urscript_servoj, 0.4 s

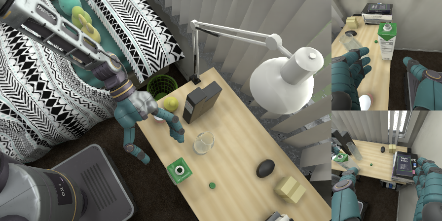R joints 34 -3 -25 128 70 44 -41, 516 -559 1086, 80 17 -57, 21 -98 1, 202, tips 0 -119 232, 37 116 235, 0 116 235, -37 116 235. L joints 1 38 4 118 -119 -35 131, 605 -110 929, 7 -80 -60, -100 -8 -1, 117, tips 0 74 232, 37 -71 235, 0 -71 235, -37 -71 235. Torso joints 19. Camera 537 -259 1778, 18 28 -94, 84 -55 0
servoj([0.5853, -0.0566, -0.4437, 2.2343, 1.2232, 0.7711, -0.7131]) # right
rq_move(0) # right
set_thumb([0.000, -0.119, 0.232]) # right
set_index([0.037, 0.116, 0.235]) # right
set_middle([0.000, 0.116, 0.235]) # right
set_ring([-0.037, 0.116, 0.235]) # right
servoj([0.0142, 0.6560, 0.0613, 2.0563, -2.0724, -0.6183, 2.2818]) # left
rq_move(107) # left
set_thumb([0.000, 0.074, 0.232]) # left
set_index([0.037, -0.071, 0.235]) # left
set_middle([0.000, -0.071, 0.235]) # left
set_ring([-0.037, -0.071, 0.235]) # left
set_torso([0.019])

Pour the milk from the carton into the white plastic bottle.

servoj([0.5847, -0.0624, -0.4425, 2.2364, 1.2179, 0.7698, -0.7072]) # right
servoj([0.0173, 0.6515, 0.0613, 2.0605, -2.0699, -0.6203, 2.2786]) # left
rq_move(106) # left
set_thumb([0.000, 0.075, 0.232]) # left
set_index([0.037, -0.072, 0.235]) # left
set_middle([0.000, -0.072, 0.235]) # left
set_ring([-0.037, -0.072, 0.235]) # left
